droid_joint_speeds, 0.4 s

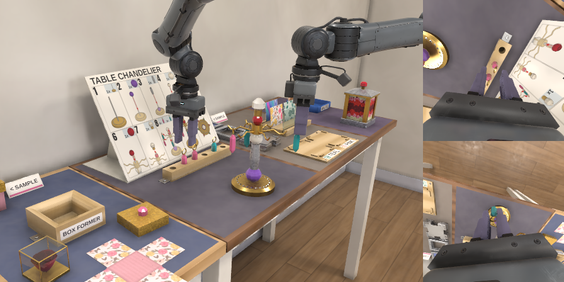R joints -14 18 -51 111 2 -88 26, 201 -41 175, 1 0 -100, -42 91 0, 17. L joints 47 2 -76 36 -58 -31 33, 489 60 103, 0 0 -100, 97 23 0, 31. Torso joints 786. Base. Camera -203 854 483, 57 -75 -34, -79 -61 3

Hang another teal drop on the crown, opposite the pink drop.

[0.03, -0.04, 0.00, -0.04, 0.00, 0.00, 0.00, 0.90, -0.22, 0.02, 0.61, 0.06, 0.08, -0.47, 1.48, 0.67, 0.001, 0.000, 0.000, 0.000]
